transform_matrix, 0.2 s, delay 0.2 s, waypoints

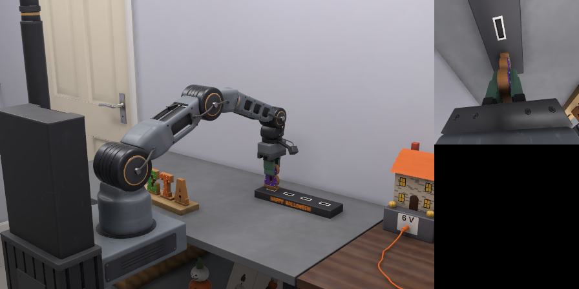R 674 -19 97, 0 0 -100, -100 -1 0, 16. Base. Camera -773 -1086 679, 71 65 -26, 67 -74 -2
matrix: 0.010 -1.000 0.003 0.674 -1.000 -0.010 0.004 -0.019 -0.004 -0.003 -1.000 0.097; gripper: 0.016
base: 0.000 0.000 0.000

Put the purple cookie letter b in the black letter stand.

matrix: 0.011 -1.000 0.008 0.674 -1.000 -0.011 0.003 -0.019 -0.003 -0.008 -1.000 0.089; gripper: 0.000
